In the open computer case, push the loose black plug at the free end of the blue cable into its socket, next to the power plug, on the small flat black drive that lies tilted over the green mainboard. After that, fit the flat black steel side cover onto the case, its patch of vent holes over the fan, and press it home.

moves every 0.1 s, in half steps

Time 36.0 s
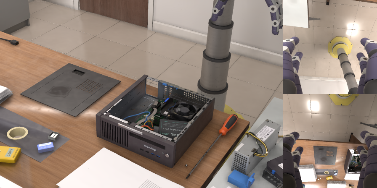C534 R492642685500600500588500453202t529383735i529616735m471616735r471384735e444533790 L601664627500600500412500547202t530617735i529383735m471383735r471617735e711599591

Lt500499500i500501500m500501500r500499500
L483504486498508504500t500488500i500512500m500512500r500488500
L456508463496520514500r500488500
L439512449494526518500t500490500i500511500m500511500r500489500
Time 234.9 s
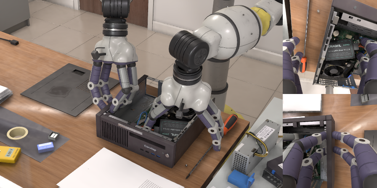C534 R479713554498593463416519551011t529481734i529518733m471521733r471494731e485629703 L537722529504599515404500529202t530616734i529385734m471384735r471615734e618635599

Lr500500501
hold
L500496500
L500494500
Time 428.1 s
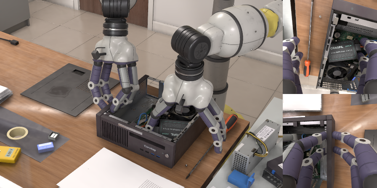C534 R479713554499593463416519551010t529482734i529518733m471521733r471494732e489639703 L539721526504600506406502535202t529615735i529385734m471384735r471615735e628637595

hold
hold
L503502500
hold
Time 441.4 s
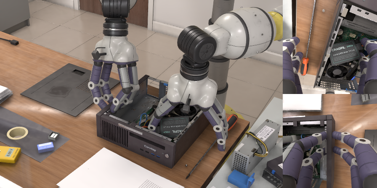C534 R479713554499593463416519551010t529482734i529518733m471521733r471494732e489639702 L541722529502600507404500528202t529617734i529385734m471384735r471616735e635640592

L505504503t500492503
Rt500535480m500463482r500524489 L507506502496498493500
L507506502498496491500
hold
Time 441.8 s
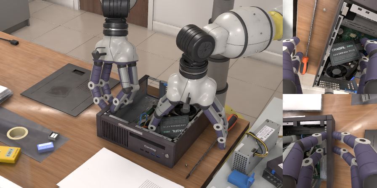C534 R479713554499593463416519551010t529482733i529518733m471521733r471493732e489639702 L541722530503600506403501526202t529617734i529385734m471384735r471615735e636640592

Lt500491502
Lr500500499
Lt500490503
hold
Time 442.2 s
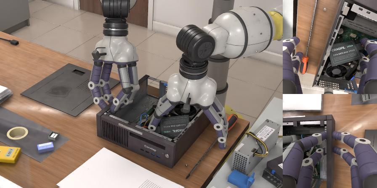C534 R479713554499593463416519551010t529482733i529518733m471521733r471494732e489639702 L541722530503600506403501526202t529616734i529385734m471384735r471615734e636640592

Lr500501500
L507508499498500491500
L509508498
L509510498498498488500t501490504
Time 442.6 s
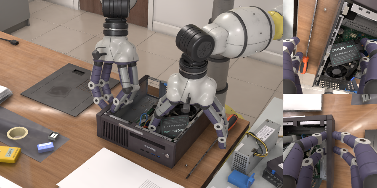C534 R479713554499593463416519551010t529482733i529518733m471521733r471493732e490639702 L541722530503600506403502526202t529616734i529385734m471384735r471616734e636640592

L510512497r500499501
Lt501488504
hold
hold
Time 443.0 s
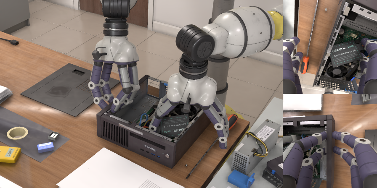C534 R479713554499593463416519551010t529482733i529518733m471521733r471493732e490639702 L542722529504600506403502526202t529617734i529385734m471384735r471616734e636639592

L507512499t500487504r500498501
hold
L504510499t500487504
L503506500499500493500t501486504
